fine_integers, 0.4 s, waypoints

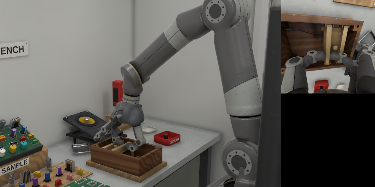R 536 -2 856, 18 2 -98, 98 12 18, 13, tips 0 -20 157, 30 108 170, 0 16 159, -30 106 171. Base. Camera -342 869 1341, 66 -72 -23, -74 -68 1
53627,-152,85597,19973,22619,2013,1263,0,-2028,15722,3034,10832,17011,0,1565,15908,-3034,10643,17135,0,0,0

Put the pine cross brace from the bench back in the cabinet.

53788,-189,87580,19960,22603,1935,1541,0,-1998,15719,3034,11140,16815,0,1741,15914,-3034,10687,17081,-16,0,5
